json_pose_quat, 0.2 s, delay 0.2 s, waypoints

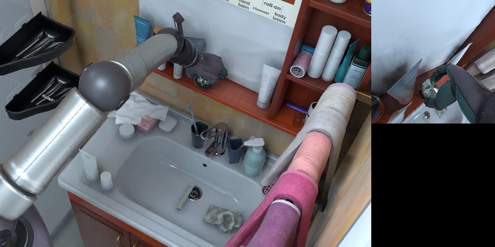R 760 202 470, 14 20 -97, 84 -54 1, 46, tips 15 13 124, 24 74 125, 6 74 125, -10 43 56, -22 42 51. Camera 113 -543 1542, 37 47 -80, 82 -57 4
{"arm": {"position": [0.760, 0.202, 0.470], "rotation": [0.052, -0.870, -0.477, -0.111], "gripper": 0.046, "thumb": [0.015, 0.013, 0.124], "index": [0.024, 0.074, 0.125], "middle": [0.006, 0.074, 0.125], "ring": [-0.010, 0.043, 0.056], "little": [-0.022, 0.042, 0.051]}}

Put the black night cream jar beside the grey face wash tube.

{"arm": {"position": [0.778, 0.211, 0.454], "rotation": [0.059, -0.876, -0.465, -0.115], "gripper": 0.032, "thumb": [0.016, 0.032, 0.121], "index": [0.023, 0.065, 0.123], "middle": [0.006, 0.064, 0.122], "little": [-0.021, 0.042, 0.051]}}
